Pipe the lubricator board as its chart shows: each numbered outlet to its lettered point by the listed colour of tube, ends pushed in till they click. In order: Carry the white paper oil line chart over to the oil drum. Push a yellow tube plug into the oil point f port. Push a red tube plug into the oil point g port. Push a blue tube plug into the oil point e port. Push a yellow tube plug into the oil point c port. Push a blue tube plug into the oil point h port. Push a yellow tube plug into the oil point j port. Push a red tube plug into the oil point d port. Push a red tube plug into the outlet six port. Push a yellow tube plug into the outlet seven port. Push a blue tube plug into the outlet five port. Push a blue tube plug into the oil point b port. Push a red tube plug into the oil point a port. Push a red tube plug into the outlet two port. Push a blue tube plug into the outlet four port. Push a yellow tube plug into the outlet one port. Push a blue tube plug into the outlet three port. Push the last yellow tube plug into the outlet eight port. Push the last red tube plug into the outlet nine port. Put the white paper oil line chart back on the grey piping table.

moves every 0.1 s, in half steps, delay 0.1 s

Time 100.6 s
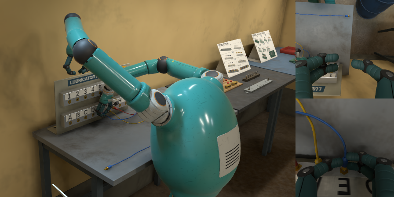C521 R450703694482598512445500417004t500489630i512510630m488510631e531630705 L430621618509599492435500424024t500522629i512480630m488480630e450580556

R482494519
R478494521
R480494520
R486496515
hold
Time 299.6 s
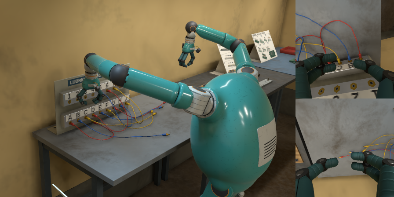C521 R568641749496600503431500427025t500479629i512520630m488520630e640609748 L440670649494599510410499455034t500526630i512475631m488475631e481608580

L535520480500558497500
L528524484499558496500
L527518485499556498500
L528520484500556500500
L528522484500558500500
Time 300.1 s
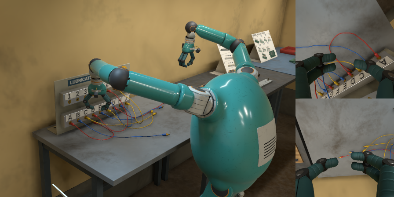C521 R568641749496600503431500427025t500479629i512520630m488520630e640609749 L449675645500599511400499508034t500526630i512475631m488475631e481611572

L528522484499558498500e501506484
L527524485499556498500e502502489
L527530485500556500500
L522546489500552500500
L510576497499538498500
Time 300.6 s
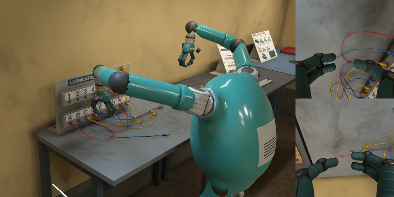C521 R568641749496600503431500427025t500479629i512520630m488520630e640608748 L456684641505600508418499558034t500526630i512475631m488475631e481613569

L501582504499524498500
L498548504500510500500
hold
L502498499
hold
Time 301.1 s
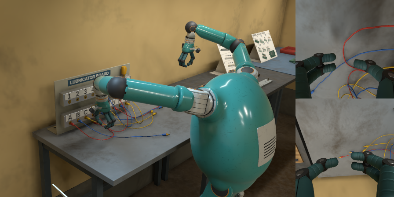C521 R568641749496600503431500427025t500479629i512520630m488520630e640608748 L456695641506600507425500566034t500526630i512475631m488475631e480618571

hold
L503536500e498508507
L507572502e494522512
L508586504e492532516
L507584502e492534516
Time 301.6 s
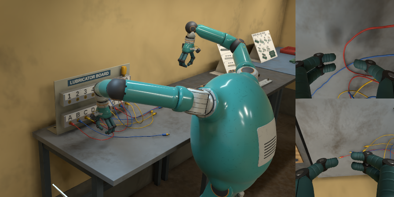C521 R568642749497600503431500427025t500479629i512520630m488520630e640609749 L457708642506600507425500566034t500526630i512475631m488475631e479623573

L506564501
L503546500
L501522502
L500508500
L502506499
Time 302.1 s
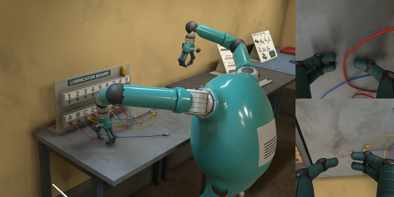C521 R568641749496600503431500427025t500479629i512520630m488520630e640609749 L458717642506600507425500566034t500526629i512475629m488475631e478627575

Li500499502
Lt500495501i500503502m500504500
Lm500505500
Li500504501m500505500
Lt500498500i500504501m500505500
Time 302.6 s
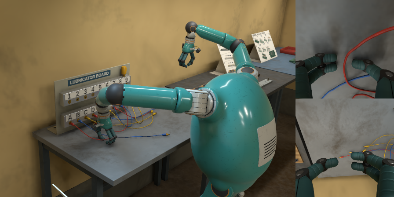C521 R568642749497600503431500427025t500479629i512520630m488520630e640609749 L458717642506600507425500566027t500522629i512478629m488478631e478627575

Lt500498500i500504501m500505500
Li500504501m500505500
Lt500498501i500503502m500505500
Lt500497501i500503502m500505500
Lt500497501i500504502m500505500
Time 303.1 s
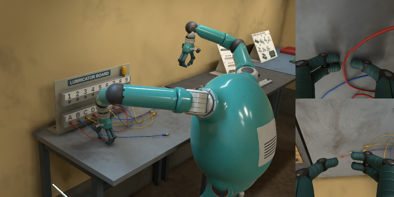C521 R568641749496600503431500427025t500479629i512520630m488520630e640609749 L458717642506600507425500566017t500519629i512484629m488486631e478627575

Lt500496500i500504501m500505500
Lt500496500i500504501m500505500
Lt500496500i500504501m500505500
Lt500497501m500505500
Lt500497501i500503502m500505500
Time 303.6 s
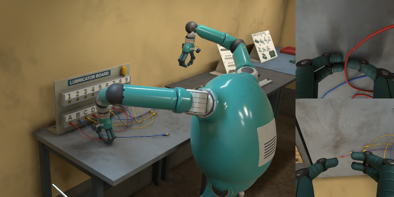C521 R568641749496600503431500427025t500479629i512520630m488520630e640609749 L458718642506600507425500566005t500513629i512490629m488493631e478627575

Lt500496501i500503502m500505500
Lt500496500i500504501m500505499
Lt500496500i500504501
Lt500501500i500504501m500504499
Lt500501500i500504501m500502499
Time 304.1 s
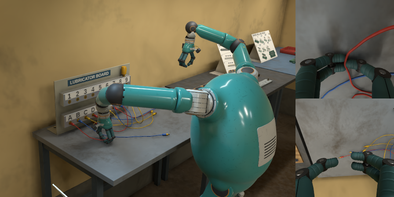C521 R568641749496600503431500427025t500479629i512520630m488520630e640609749 L458717642506600507425500566000t500510629i512494630m488496632e478627575

Li500504501
Li500504501m500501499
Lt500493496i500504498m500507496
Lt500486491i500509494m500512492
Lt500481486i500513491m500517488
Lt500483488
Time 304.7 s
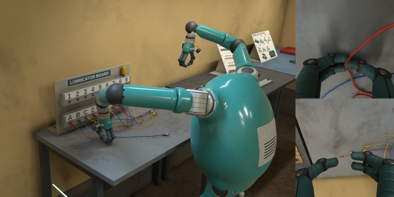C521 R568641749496600503431500427025t500479629i512520630m488520630e640609749 L458718642506600507425500566000t500508627i512499628m488499630e478627575

hold
Lt500486491m500514491
Lt500492496i500507497m500508495
Lt500492496m500507496
Lt500492496i500508496
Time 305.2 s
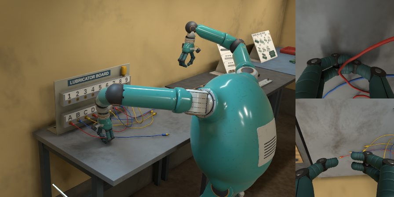C521 R568641749496600503431500427025t500479629i512520630m488520630e640609749 L458718642506600507425500566000t500499623i512505626m488507626e478627575

Lt500491495
Li500509495m500508494
Lt500491494
Li500509494
hold
L504494495
L512476486
L519462476500502500500
L525460467
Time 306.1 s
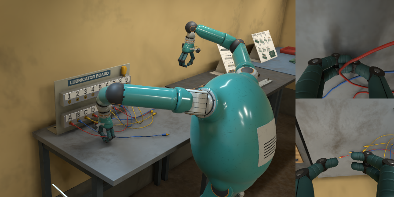C521 R568641749496600503431500427025t500479629i512520630m488520630e640609749 L460715640506600507425500566000t500498624i512505627m488506627e478626573

L528462460502502499500
L528466457
L527468455499504498500
L527468455499506498500
L530466456500506500500
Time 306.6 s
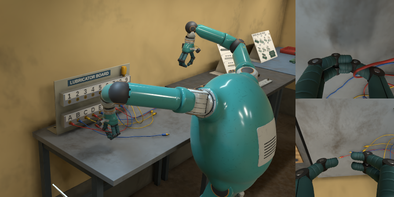C521 R568641749496600503431500427025t500479629i512520630m488520630e640609749 L467705629506600507427500568000t500498624i512505627m488506627e482619559

L532466456500506500500
L531466457499508498500
L532466459499510498500
L538474460500512500500
L543488461500516500500
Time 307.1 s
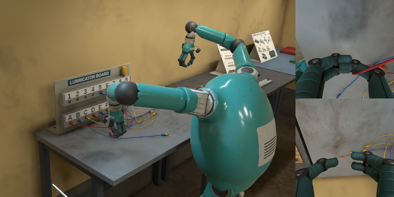C521 R568641749496600503431500427025t500479629i512520630m488520630e640609749 L477695616507600507433500575000t500498624i512505627m488506627e491614544

L548506464500520500500
L547520470500522500500
L538524477500520500500
L521514487
hold
